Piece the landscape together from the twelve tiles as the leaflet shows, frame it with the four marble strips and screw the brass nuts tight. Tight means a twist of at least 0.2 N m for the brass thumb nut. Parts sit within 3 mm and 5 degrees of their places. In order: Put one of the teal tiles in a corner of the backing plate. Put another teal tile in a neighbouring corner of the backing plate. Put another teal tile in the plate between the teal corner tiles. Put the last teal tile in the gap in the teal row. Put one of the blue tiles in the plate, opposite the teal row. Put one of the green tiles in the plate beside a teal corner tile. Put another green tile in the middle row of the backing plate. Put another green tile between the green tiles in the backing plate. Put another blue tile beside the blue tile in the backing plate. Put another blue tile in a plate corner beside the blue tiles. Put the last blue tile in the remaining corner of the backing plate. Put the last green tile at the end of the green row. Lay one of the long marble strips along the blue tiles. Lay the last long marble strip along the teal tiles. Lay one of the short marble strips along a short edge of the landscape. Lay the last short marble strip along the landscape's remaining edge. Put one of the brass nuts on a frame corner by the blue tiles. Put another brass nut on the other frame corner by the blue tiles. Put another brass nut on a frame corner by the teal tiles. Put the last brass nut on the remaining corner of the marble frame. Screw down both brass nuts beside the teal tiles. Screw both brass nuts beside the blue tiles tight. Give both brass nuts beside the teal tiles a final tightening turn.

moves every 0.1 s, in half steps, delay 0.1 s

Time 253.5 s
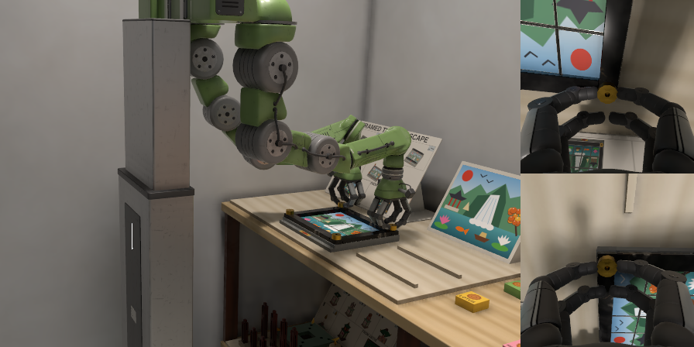C513 R598633670500600500409500459021t518482630i518519631m482511628r482490628e538571621 L574633723500600501454499589021t519518631i518482631m482489628r482511628e503585697

R516498497500618500500 L497498482498612500500i500505498m500499500r500501500e498500494
R514500495500618500500t501504498i500494497m500499499r500501499 L493498483500612500500t500496498i500506498m500501499r500499499e498500494
R515500491500618500500t501505498i500493497m500498499r500502499 L491498483500612500500t500495498i500507497m500502499r500498499e492502493
R511498487500618500500i500492497m500497499 L487498485500610500500t500494497i500508496m500503498r500497498e492504493
R507498485500618500500t500506497i500491496m500497498r500503498 L485498487500610500500i500509496m500503498r500497498
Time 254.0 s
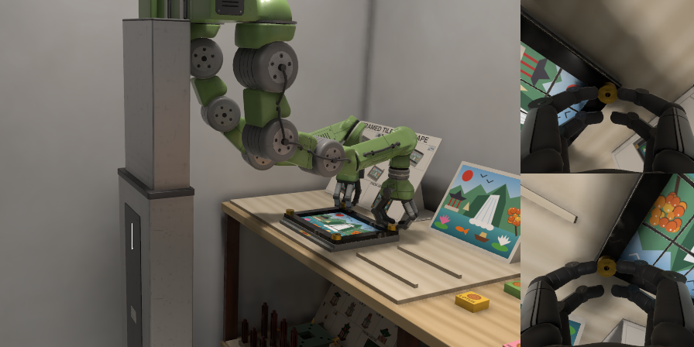C513 R603634669500600500421500562021t519482630i518518631m482512629r482488629e541573622 L574633719500600500553500585021t518519631i518482631m482488629r482512629e502586696

R505498482500618500500 L483498491500612500500i500508496m500502499r500498499
R501498482500618500500t500506498m500499499 L482498495500612500500
R497498482500616500500 L480498496500612500500
R493498481500618500500 L480498500500612500500
R489498483500618500500t500505498i500492497m500501501r500499501 L482498505500612502500t500495498i500507497m500499501r500501501
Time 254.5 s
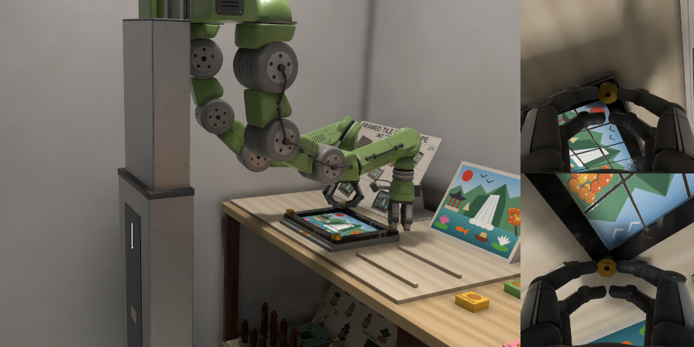C513 R604633665500600500518500598020t519482631i518518631m482510627r482491627e541577620 L570633717500600500600500498021t518519631i518482631m482491627r482510627e498587694

R487498485500618500500t499504498i500493497r500498501 L483498507500612500500i500506497
R485500489500618500500m500502501 L485498509500612500500t500496498i500506498m500498501r500502501
R483500493500618500500i500494497m500502501r500498501 L487498513500612500500i500505498
R484498495500596500500t500503498r500498501 L491498515500612500500m500498501r500502501
R490498497500550502500r500499501 L493498515500612500500
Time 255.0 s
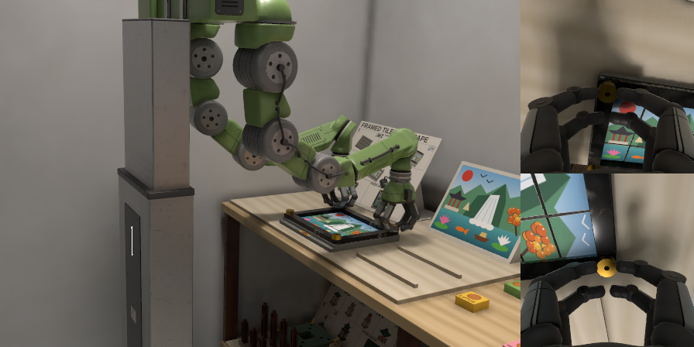C513 R601633661500600501596500529021t518482631i518518631m482511628r482489628e538582618 L566633719500600500549500413021t518518631i518482631m482489628r482511628e495586694

Rt501504498i500493497 L495498512500590500500
Rt500505498i500492497m500499500r500501500 L498498506500548500500i500506497
Rm500498499r500502499 Lm500501500r500499500
Ri500492496 Li500507497
Lt500495498m500501499r500499499
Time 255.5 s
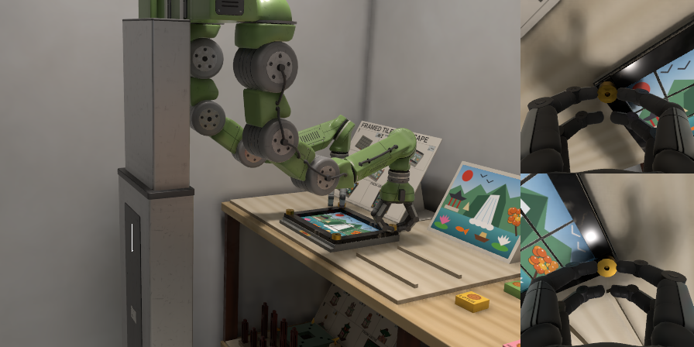C513 R600633661499600500600501507021t518482631i518518631m482511628r482489628e538583617 L566633721500600500489500401021t518518631i518481631m482488629r482512629e494584695

hold
Lt500496498
R498498498i500493497m500501500r500499500
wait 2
Rt500502499i500496498 Lt500498499i500504498
R498498498500492498500t500501500i500499500m500499500r500501500 L498498498500492500500t500499500i500501500
R504498498500454498500t500499500i500501500m500501500r500499500 L499498492500452500500t500501500i500499500m500499500r500501500
R512498501500412500500t500498500i500501500e512482505 L499498486500410500500t500502500i500498500m500498500r500502500
R513498507500390500500t500497499i500501499m500503500r500497500e515474509 L503498482502388498500t500502499m500497500r500503500e506514496
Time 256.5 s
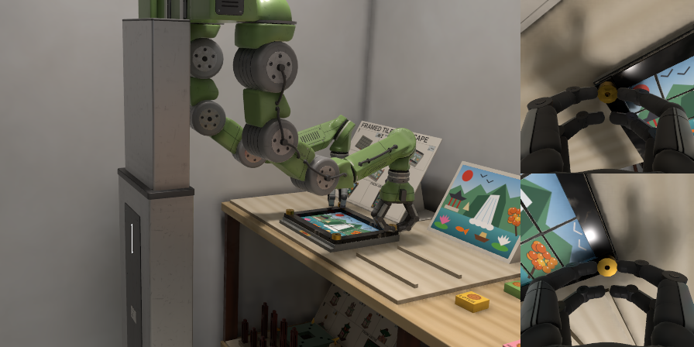C513 R601633661500600500598500521023t518481631i518520631m482511628r482489628e538583617 L566633721499600500504500400023t518519631i518481631m482489628r482511628e494584695

R511498511500388500500t500497499i500502499m500503500r500497500 L507498483502384498500t500502499i500497499m500497500r500504500e506514496
R509500513500388498500i500504499m500508501r500493501 L509500487500384500500t500503500i500496500m500493501r500507501e510508499
R507498515502386498500t500499500m500508502r500493502 L513498489500386500500t500501500i500498500m500493502r500507502
R503498514500386500500i500501500r500494502 L513498491500386500500i500501500m500494502
R501496516500388500500i500498501m500504502r500496502 L514496495500384498500m500496502r500503502
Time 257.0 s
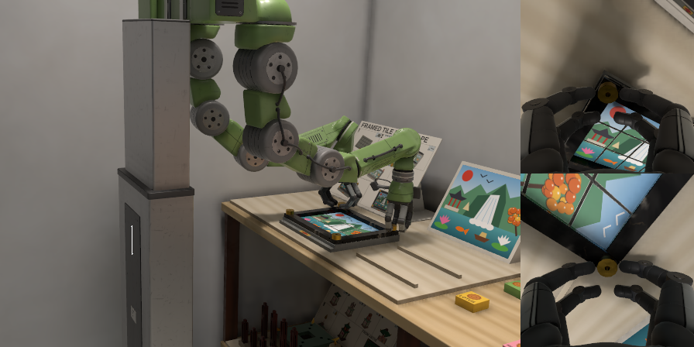C513 R604634664500600500532500595030t518478630i518524630m482518629r482482629e541578620 L568634717499600500589501454030t518523631i518477631m482482629r482518629e496587694

R497498518500388498500i500498500 L516498499500384498500r500502501
R493498515500388498500 L516500503500386500500
R489498513500388500500r500499500 L513498507500386500500
R487498511500388500500 L511498509500384500500
R483498509500388500500 L509498511500384500500
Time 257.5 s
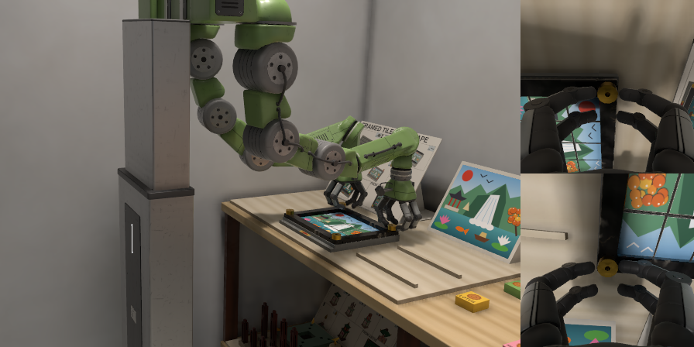C513 R603633668500600500435500576029t518477630i518522630m482522630r482479631e541574622 L573633717499600500584500555028t518522630i518478631m482479631r482521630e501586695

R481498507500388500500 L507498515502384498500
R482498503502388500500e490482497 L503498516502386498500
R482498499502388500500 L499498516500386500500
R482498495500388498500 L497498516500386500500
R483500493500386498500 L493498515500384500500
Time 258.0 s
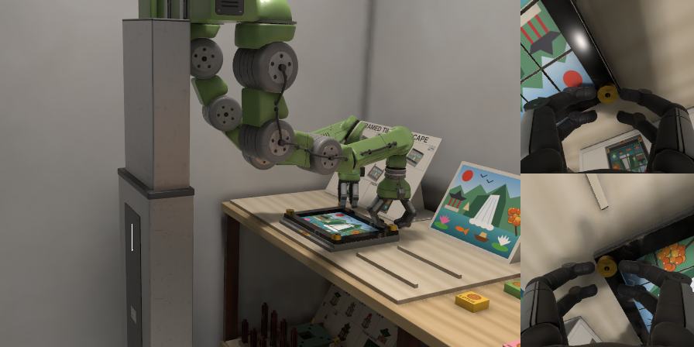C513 R599633670499600501402500482029t518477630i518522630m482522630r482478631e538571621 L575633721500600500492500600028t518522630i518478631m482479631r482522630e503585697

R485500489500386500500 L489498515500384498500
R485498487500388500500 L487498513500384498500
R489498485500388500500 L483500509500386500500
R493500481500388500500 L482496505500386500500
R497498482500388500500 L482498501500386500500
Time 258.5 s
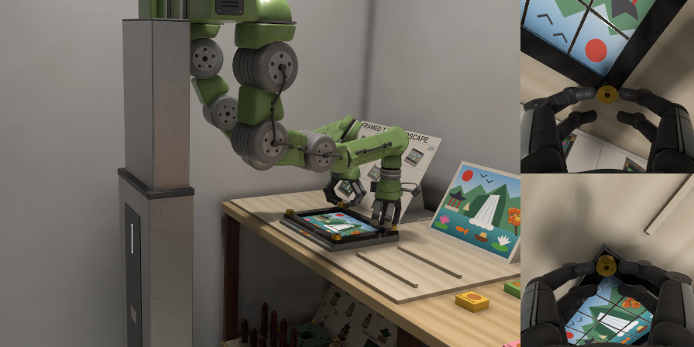C513 R596633667500600500466500406029t518477630i518522630m482522630r482478631e535569619 L572633725500600500409500541028t518522630i518478631m482479631r482522630e501587698

R499498482500388498500 L482498499500384500500
R503500482500388498500 L480500494500384500500
R507498485500388500500 L483500491500386500500
R509498487500388500500e510476501 L485498489502386500500
R511498489500396500500 L487498487500392500500
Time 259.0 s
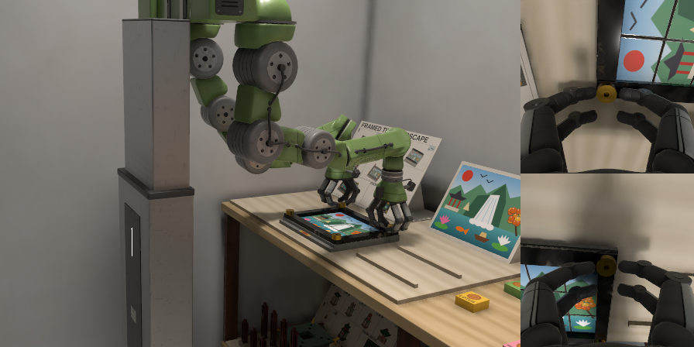C513 R597633662500600500564500423029t518477630i518522630m482522630r482478631e534566617 L568633724500600500420500440028t518522630i518478631m482479631r482522630e497589697

R507500492500434500500 L493500491500432500500
R502498498500474500500
L498498498
L498498498500500500500
L498498500
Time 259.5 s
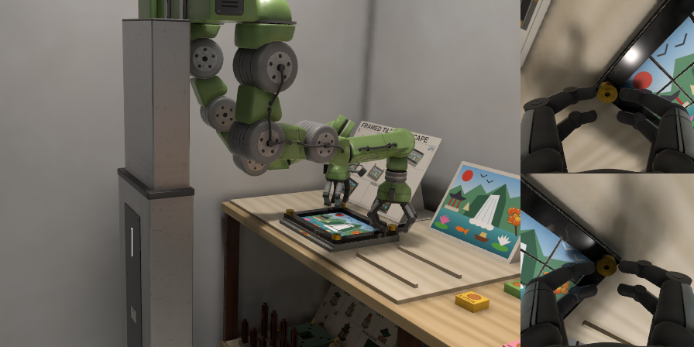C513 R598633661500600500593501464029t518477630i518522630m482522630r482478631e536563617 L566633723500600501460500409028t518522630i518478631m482479631r482522630e496590696

Rt501503500i500497500m500497500r500503500 Lt500497500i500503500m500503500r500497500
Rt501505500i500495500m500495500r500505500 Lt500494500i500505500m500505500r500495500
R498498500500504500500m500495500r500505500 L498498500500504500500i500505500m500505500
R496498500500522500500t500503500i500498500m500496500r500505500 L500498502500520500500t501501500i500501499m500501500r500499500
R492498501500542500500t500500499i500497498m500498498r500502498 L502500504500542500500t501499498i500505497m500503498r500497498
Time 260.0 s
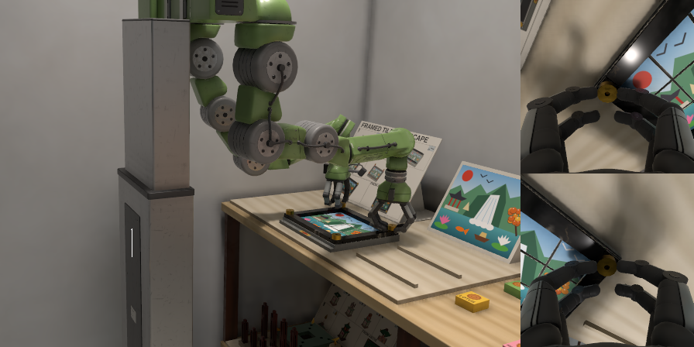C513 R598633661500600500592501461022t519481631i518519631m482517631r482483631e536563617 L566633723500600500457500410022t518519631i518480632m482483631r482517630e496590696

R490500505500574500500t500503498i500493497m500495497r500505497 L506500506500572500500t500496497i500509495m500506496r500494496
R487500511500602500500t500505496i500489494m500492495r500507495 L509498509500598500500t500494497i500511495m500509495r500492496
R489498513500616500500i500490495r500506497 L512498507500610500500m500506497
R491498515500618500500t500507497i500489495m500494498r500506498 L514496505500612500500t500493498i500512496m500505499r500495499
R495498518500618500500i500489496 L514496501500612500500i500512495
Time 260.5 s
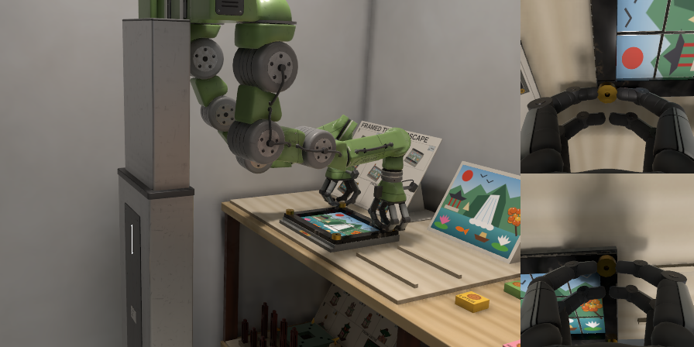C513 R596634664499600500534501406020t519481629i518518630m482509626r482490626e534566617 L569634725500600500406500466020t519518630i518482630m482491626r482510626e498589697

R499496518500618500500 L514498497500612500500
R503498516500618500500m500499501 L515498493500612500500t500494497i500511495
R507498515500618500500t499506498i500490496m500501501r500499501 L513498491500612500500t500496497i500509496m500498501r500502501
R509498511500618500500t499505498i500491496m500502501r500498501e515506513 L511498489500614500500t500497498i500507497m500496502r500504502
R513498509500618500500t500504499i500493497m500503502r500497502e517502513 L509498485500612500500t500498499i500506498m500495503r500505503e508496497
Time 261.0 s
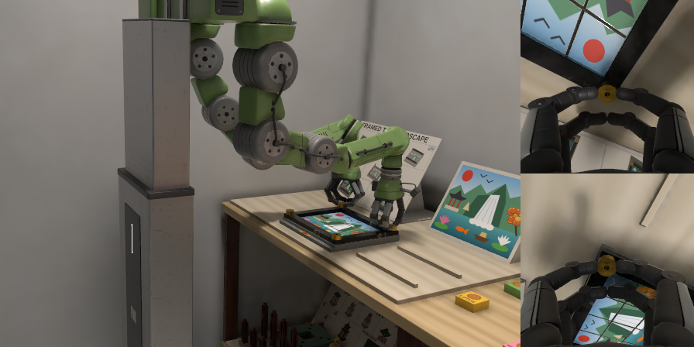C513 R597633668500600500433500426020t518482630i518518631m482508627r482492626e536570620 L573633724500600500423500564020t519518630i518482631m482492627r482509627e502586698

R516498505500618500500t500503499i500494498m500504502r500496502e517504511 L505498482500612500500i501505498m500495502r500504502e506502496
R516498501500616500500i500495498m500504502r500496502e517508509 L501498482500612500500t500498499r500503501e502502494
R516500497500616500500t500502499e515508507 L499498482500612500500i501505498m500499500e498498494
R516500495500618500500 L495498482500612500500t500496498i501507497m500501499r500499499e496500494
R515498491500618500500t500503499i500494497 L491498483500612500500t500495497i501509496m500504498r500497498e494502494
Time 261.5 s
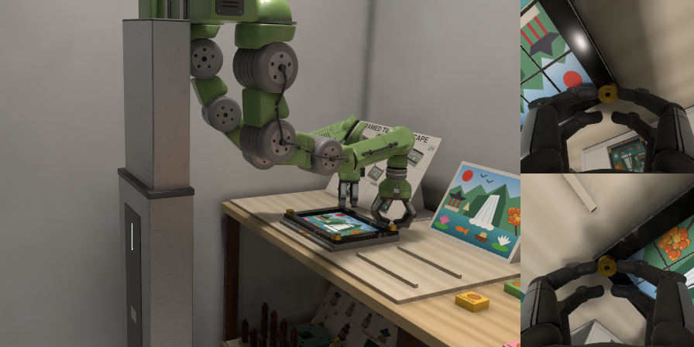C513 R601633670500600500403500525021t518481630i518519631m482512629r482488629e539572622 L575633720500600500516500599021t519519631i518482631m482487629r482514629e503585697

R513498487500618500500t500504498i500492496m500498499r500502499 L489498485500610500500t500493497i501510495m500505498r500495498e492502493
R509500485500618500500t500505498i500491496m500497499r500503499 L487498487500612500500i501510495r500495498e492502495
R505498482500618500500i500490496 L485498489500612500500i501510495r500497499e488504495
R502498480500618500500m500498499r500502499 L483498493500612500500i501510496r500499500e490504497
R500498480500618500500 L480498494500612500500t500495498i501508497m500499501r500502501
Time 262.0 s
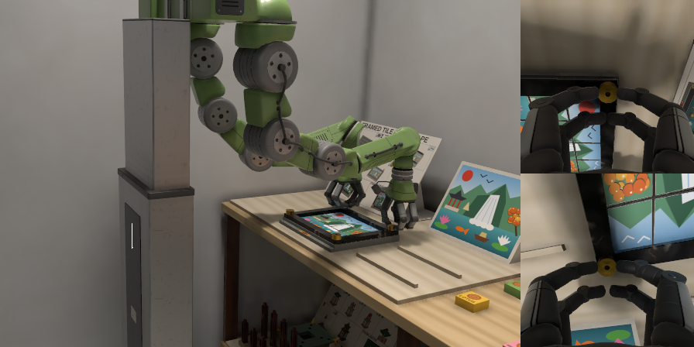C513 R604633666500600500478500598021t518482630i518518631m482510628r482490628e541575621 L572633717500600500593500537020t519518631i518482631m482492627r482508627e500586695

R495498482500616500500i500491496 L480498498500612500500t500496498i501507497m500498501r500503501
R491500481500616500500t500504498i500492496m500501500r500499500 L482498503500612502500i501506497m500497501r500504501
R487498483500618500500m500502501r500498501 L483498507500612502500t500497499i501505498m500496502r500504502
R485498487500618500500t500503499i500493497 L483498509500612500500i501504498
R483500491500618500500m500502501 L487498511500612500500i501505498m500498501r500501501
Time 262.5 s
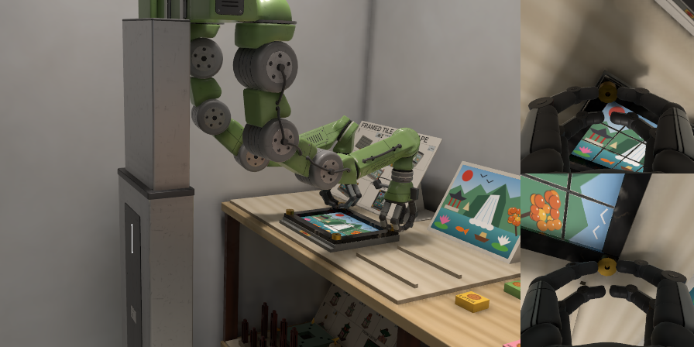C513 R603633662500600500576500565021t518482631i518519631m482510628r482489628e540579619 L568633718500600500579501439021t519519631i518482631m482488629r482513629e496587694

R483498493500608500500 L489498513500612500500t500496497i501506497m500500499
R488498495500570500500 L493498515500612500500i501507497m500501499r500498499
R494500498 L495498514500604500500t500495498i501508497m500502499
L497498508500566500500t500494497i501509495m500503498r500497498
L498498502i502510495m500503498r500497498
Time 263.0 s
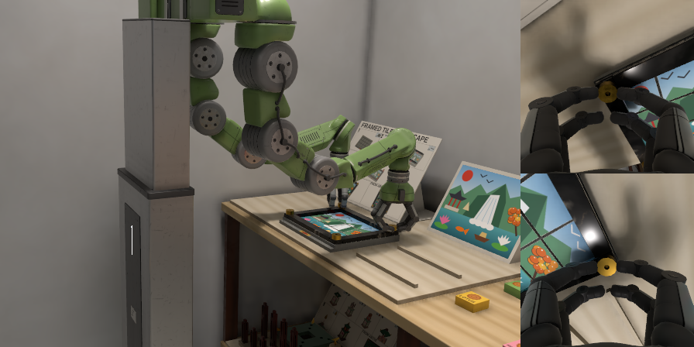C513 R600633661500600500600500507021t518482631i518518631m482512629r482489628e537583617 L566633721500600500494500400021t519518630i518482631m482489628r482512628e494585695

Li502510495m500502499r500498499
L498498498500500500500i502509496
Li502509496m500500501
Rt500503499i499494498m500499500 Lt500496498i501507497
Rt500501499i500498499m500499500 Lt500499499i500502499m500499500
R500498498500492500500t500499500i500501500m500501500 L498498498500490500500t500501500i500499500r500501500
R506498500500454500500t500499500i500501500m500502500r500498500 L499498492500452500500t500501500i500499500m500499499r500502500
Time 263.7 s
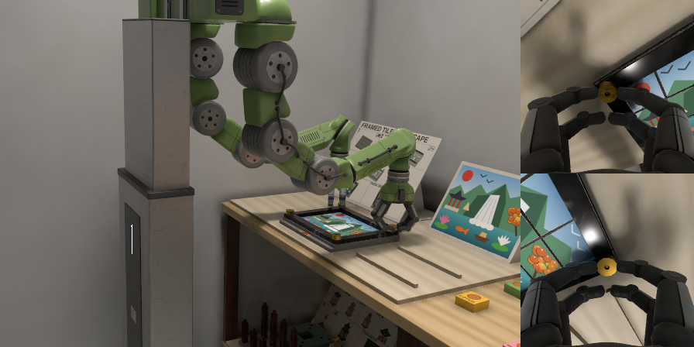C513 R600633661500600500600500508022t518481631i518519631m482511629r482489628e537583617 L566633721500600500491500400022t519519630i518481631m482490627r482509627e494584695

R512498503502412500500t500498500i500502500m500503500r500497500 L499498486500410500500t500502500i500499500m500498500r500503500
R513498507502390500500t500497500i500502500m500504500r500497500 L503498482502390498500t500502500i500498500m500497500r500503500
R511498509500388500500t500495500i500504499m500507500r500493500 L507498483502386500500t500504500i500496500m500493501r500507501
R509498513500388498500t500498500m500507501r500493501e511478511 L509498487500384500500t500502500i500497499m500492502r500508502
R507498515500388498500i500500499r500494502e509476511 L513498489500384498500i500499499m500492502r500507502
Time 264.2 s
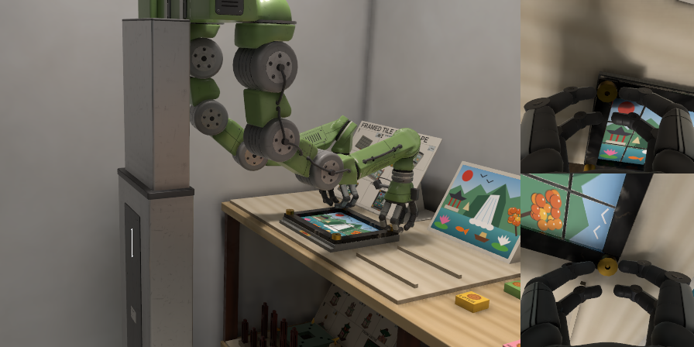C513 R604633662499600500560500580030t518476631i518523631m482517629r482483628e540580619 L567633718499600500570501428029t519523631i518478631m482485627r482515628e495586694

R503498516500388498500t500502500i500499500m500503502 L513500491500384498500t500499500m500495502r500505502
R499498516500388500500m500502501r500498501 L514498495500386500500i500501500m500497502r500503502
R497496516500386500500i500499500 L516498499500386500500
R493498515502388500500 L516498503500386500500m500499501
R489498513502388498500 L513498507500384500500
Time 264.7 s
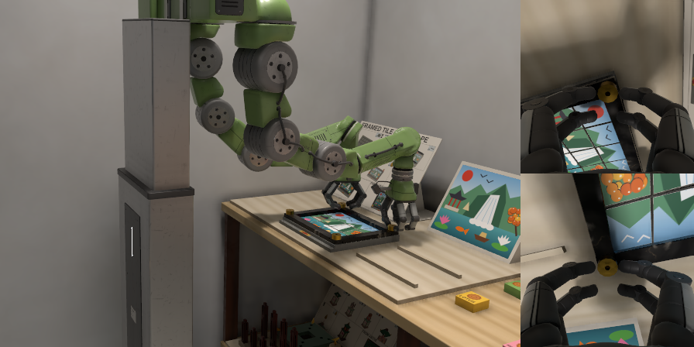C513 R604633667500600500461500592028t518478631i518522631m482522630r482479630e542575621 L571634717499600500597501526029t519522631i518478631m482479630r482521630e499586694

R485500511500388498500 L511498509500384498500
R483498509500388498500 L509498513502384498500
R481498507500388500500 L507498515502386500500
R482498503500388500500 L503498516500386500500
R482500499500386500500e490484497 L499498516500384500500
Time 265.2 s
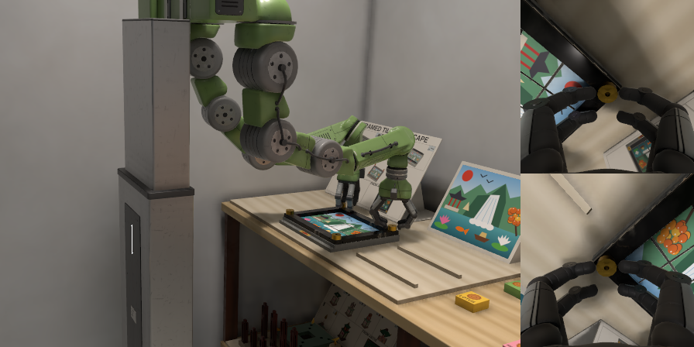C513 R601633670500600501401500513028t518478631i518522631m482522630r482478630e540573622 L575633720499600500524500597029t519522631i518478631m482478631r482522630e502585696

R482500495500386500500 L495498516500384498500
R483498493500388500500 L493498515500386498500
R485498489500388498500 L489498515500386500500
R487498487500388498500 L487498511500384500500
R489498483500388500500 L483498509500384500500
